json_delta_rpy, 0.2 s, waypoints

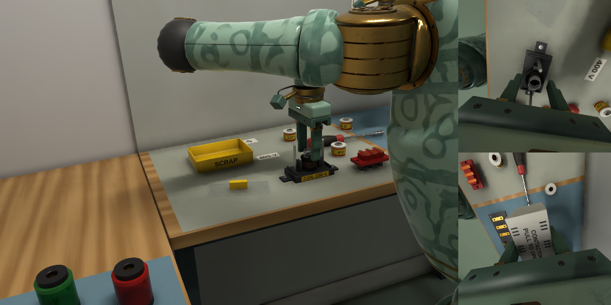R 545 -149 1020, -1 1 -100, 100 0 -1, 54. L 396 170 861, 0 1 -100, 100 0 0, 51. Base. Camera -384 592 1220, 89 -26 -37, -32 -95 -8

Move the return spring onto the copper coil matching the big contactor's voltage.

{"right": {"position": {"x": -0.1, "y": 0.0, "z": 0.3}, "grip": 0.40}, "left": {"position": {"x": 0.4, "y": 0.1, "z": -0.6}, "rotation": {"roll": 0.0, "pitch": 0.1, "yaw": 0.0}, "grip": 0.24}, "base": {"forward": 0.1, "left": 0.1, "turn_left": 0.0}}
